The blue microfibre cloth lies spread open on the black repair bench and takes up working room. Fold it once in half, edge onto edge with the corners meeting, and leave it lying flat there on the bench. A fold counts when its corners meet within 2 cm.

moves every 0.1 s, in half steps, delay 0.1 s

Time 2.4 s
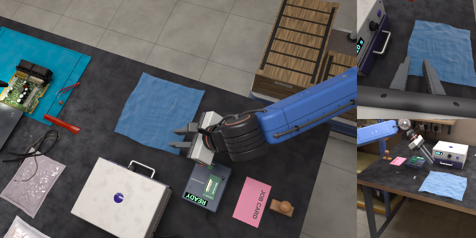C568 R468709314435573523533500594030

R499498502
hold
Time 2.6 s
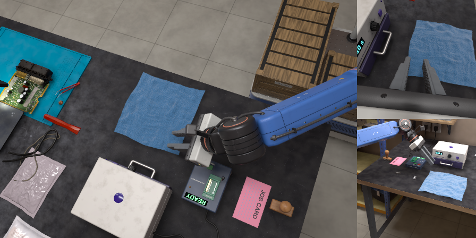C568 R467709314435572523533500594030

hold
hold
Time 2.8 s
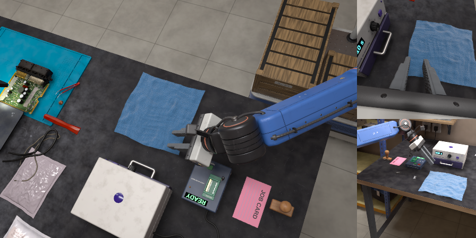C568 R467709314435572523533500594030

hold
R500494503
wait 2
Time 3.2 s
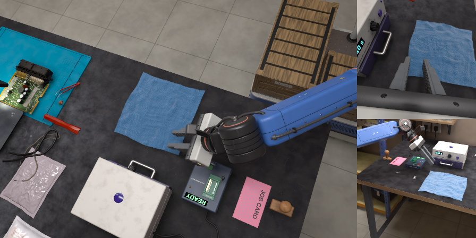C568 R467709314435572523533500594030

R500500503502500501500
R494510498
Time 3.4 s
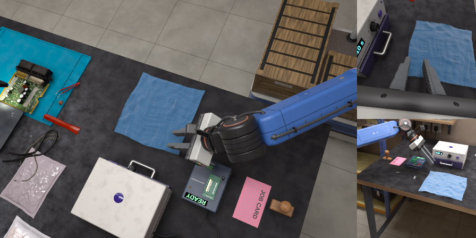C568 R467709314435572523533500594030

R488522493
R478544489
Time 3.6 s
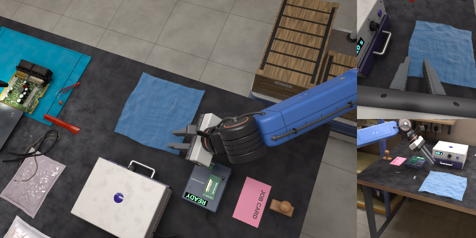C568 R467709314434572523533500594030

R475554487
R480558490
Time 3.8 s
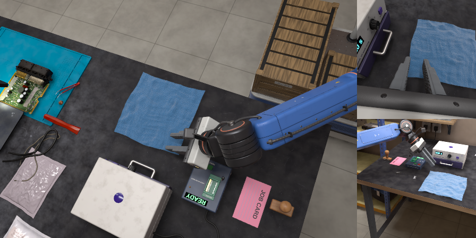C568 R465714313434572523533500594030

R489544495
R497530500
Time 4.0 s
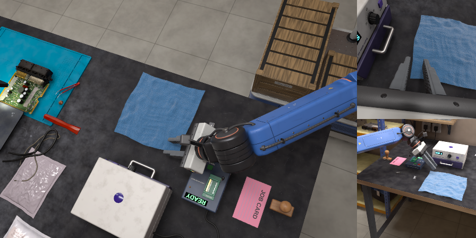C568 R462720311435572524533500594030

R497522500
R500510503
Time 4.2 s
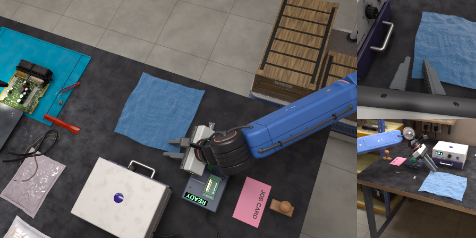C568 R462724311434572523533500594030

hold
R502496501
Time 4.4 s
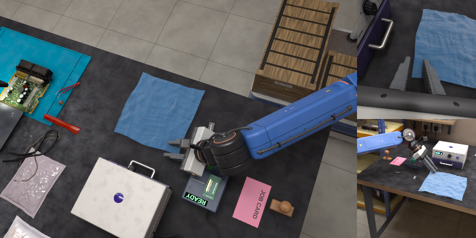C568 R462726311434572524533500594030

hold
hold
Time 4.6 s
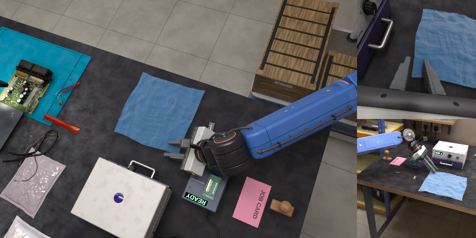C568 R462726311434572523533500594030

R500502503
R500506503
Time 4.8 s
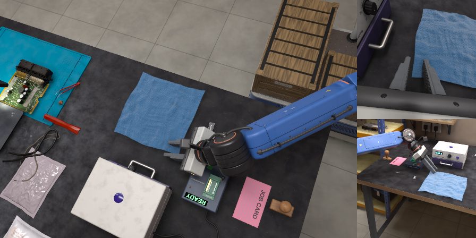C568 R462726311434572523533500594030

hold
hold
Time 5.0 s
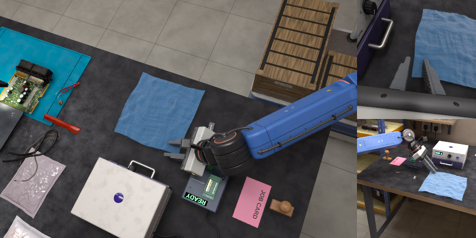C568 R462726311434571523533500594029

R500504503500500500490
R502504507500500500480
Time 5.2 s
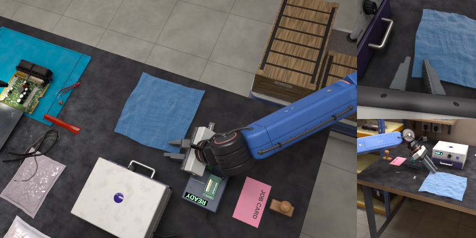C568 R462726311434571524533500594030

R503504510498500499500
R502504511498500499471
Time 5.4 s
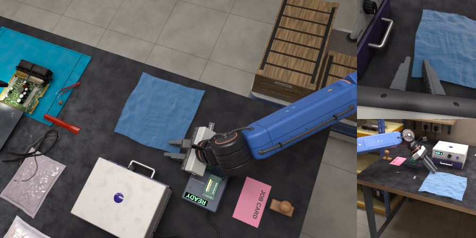C568 R462726312434571524533499594015

R502504507
R501504508
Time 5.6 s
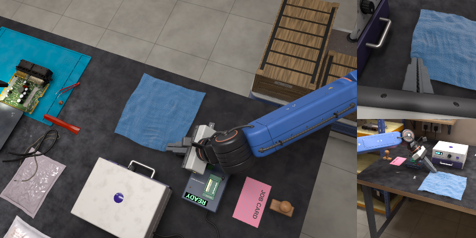C568 R462726313434571523533500594002

R501504508
R503504510
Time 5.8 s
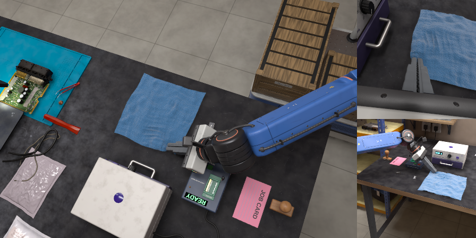C568 R463726313433571523533500595002

hold
R503500510
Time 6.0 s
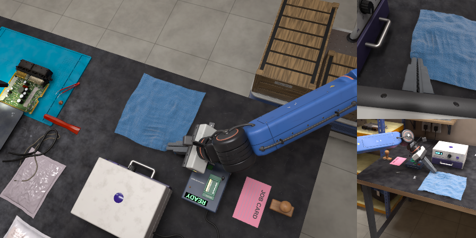C568 R463726313433571523533500595002

R501492508
R502480511
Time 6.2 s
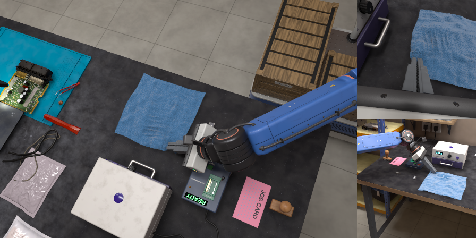C568 R463726314433571523533500595002

R503464512
R505454516
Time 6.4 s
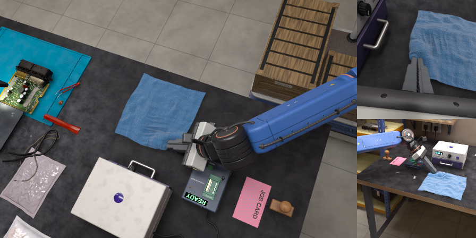C568 R463724315434571523533500594002

R505458516
R507470515
